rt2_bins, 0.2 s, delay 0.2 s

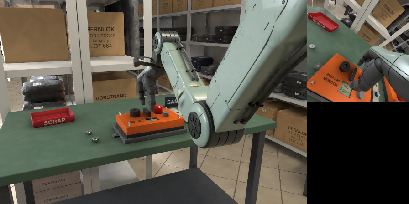R 732 4 100, -1 0 -100, 100 6 -1, 43, tips 19 14 149, 19 99 150, 8 53 89, -13 49 79. Base. Camera -110 280 367, 90 -32 -28, -34 -94 0

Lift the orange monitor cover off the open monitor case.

0 128 128 124 128 128 128 161 128 128 128 128 128 128 128 128 128 128 128 128 128 128 128
